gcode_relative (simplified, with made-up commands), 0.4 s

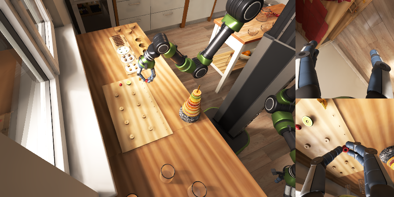R 560 -337 964, 6 8 -99, -81 58 0, 8, tips 0 -14 145, 12 11 147, -12 13 146. L 289 477 718, 31 34 -89, -76 -47 -45, 126, tips 0 75 145, 12 -74 147, -12 -74 147. Base. Camera 909 228 1640, -33 -52 -79, -84 54 0

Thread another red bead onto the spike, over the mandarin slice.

T1 G91 G1 X0.3 Y0.8 Z-0.4 A0.0 B0.0 C0.0 S0.0
